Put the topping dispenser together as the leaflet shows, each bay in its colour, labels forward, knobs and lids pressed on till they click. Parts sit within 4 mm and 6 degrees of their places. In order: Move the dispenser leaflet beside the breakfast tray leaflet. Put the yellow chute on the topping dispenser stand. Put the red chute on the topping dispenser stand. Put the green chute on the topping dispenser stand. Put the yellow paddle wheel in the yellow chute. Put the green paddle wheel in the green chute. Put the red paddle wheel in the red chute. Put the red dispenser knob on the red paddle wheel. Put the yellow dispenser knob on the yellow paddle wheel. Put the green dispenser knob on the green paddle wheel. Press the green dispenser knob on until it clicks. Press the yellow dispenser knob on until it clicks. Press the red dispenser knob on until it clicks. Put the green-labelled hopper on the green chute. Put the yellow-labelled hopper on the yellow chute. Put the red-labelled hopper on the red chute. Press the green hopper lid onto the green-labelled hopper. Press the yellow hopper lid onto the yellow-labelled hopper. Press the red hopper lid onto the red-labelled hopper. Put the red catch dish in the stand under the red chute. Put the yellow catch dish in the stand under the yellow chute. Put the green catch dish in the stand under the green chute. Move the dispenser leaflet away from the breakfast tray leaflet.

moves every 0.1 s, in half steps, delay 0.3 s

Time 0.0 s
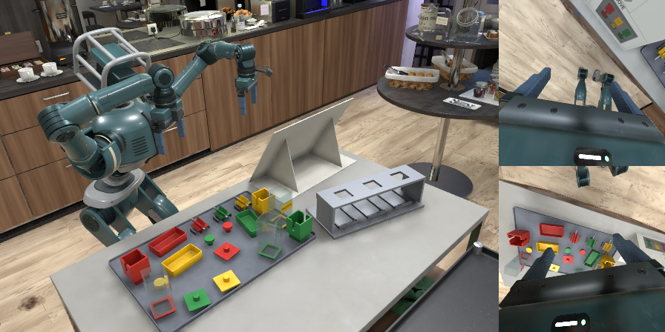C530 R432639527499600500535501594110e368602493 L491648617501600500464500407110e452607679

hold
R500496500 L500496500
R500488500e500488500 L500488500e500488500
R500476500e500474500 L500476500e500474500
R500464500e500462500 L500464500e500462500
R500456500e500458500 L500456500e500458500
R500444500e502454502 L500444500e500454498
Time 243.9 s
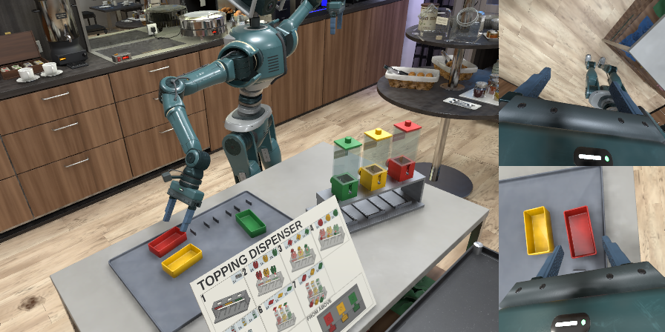C530 R432694495462581456425500566073e427614581 L595603725501600500457500409110e576577792

R533488478502478500500e504500498
R554482465502462500500e505500495
R568476461500450500500e503502496
R572472479500442500500
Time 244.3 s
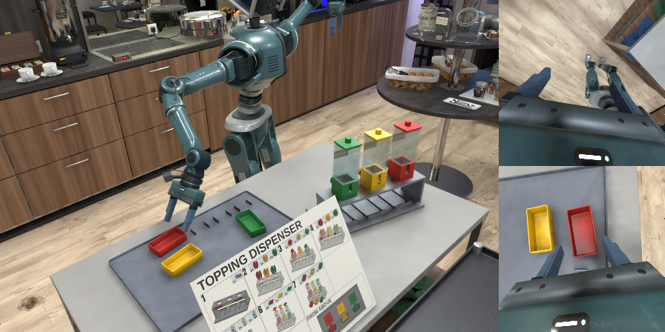C530 R434693494464581454422500562073e427614581 L595603725501600500457500409110e576577792

R567468504500438500500
R552470532500442498500
R538474550500450498500
R527480551500460500500
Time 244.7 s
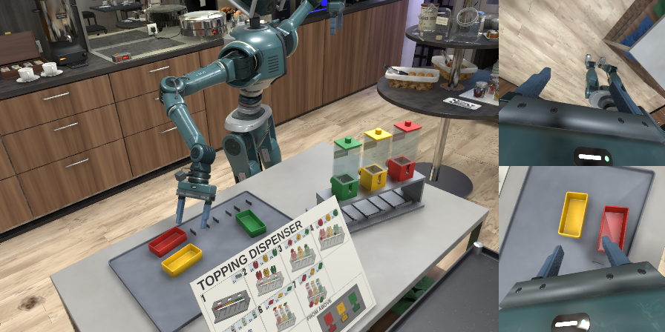C530 R448688489482582445405500530073e427614581 L595603725501600500457500409110e576578792

R522484544500468500500
R516490532500478500500e480496531
R511492523500484498500
hold
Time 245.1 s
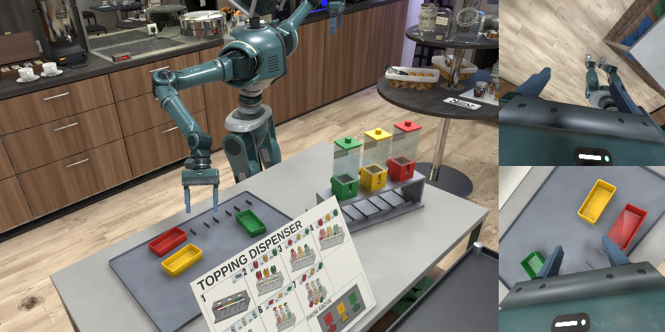C530 R455683498502581442400500497073e419611590 L595603725501600500457500409110e576577792

R500500504
hold
hold
hold
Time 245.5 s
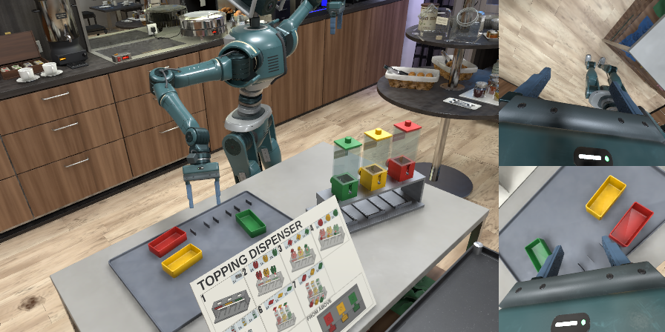C530 R457681502508581442401501487073e416610595 L595603725501600500457500409110e576577792

B498496498
B496490495
B493483491
B491477488
B488471485
B487468483
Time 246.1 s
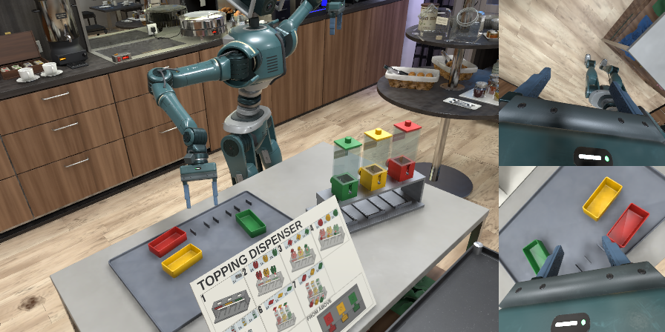C530 R454681501508581442401501488073e414610594 L594603723501600499457500410110e575577790

B486466481
B486465481
B485465481
B486467483
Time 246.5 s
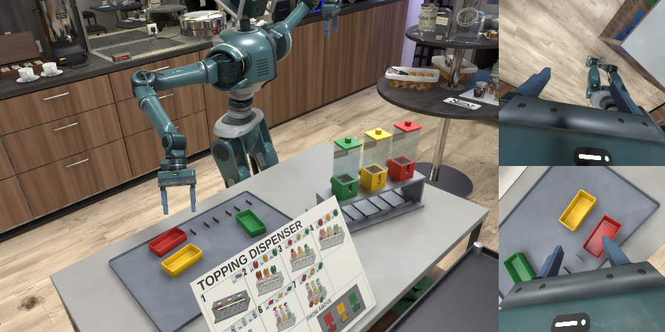C530 R435682494505581442400501493073e402610589 L585603709501600500453500412110e571577779

B488471485
B491476487
B493482490
B496489494
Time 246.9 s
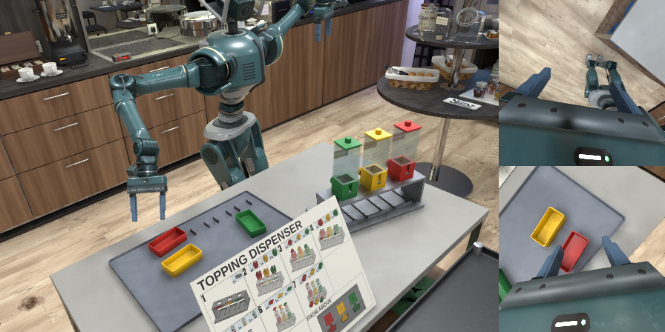C530 R413682487502581442400501498073e385610584 L574603694501600500448500415110e564577764

B498495497
B499496498
B498491496
B496483492
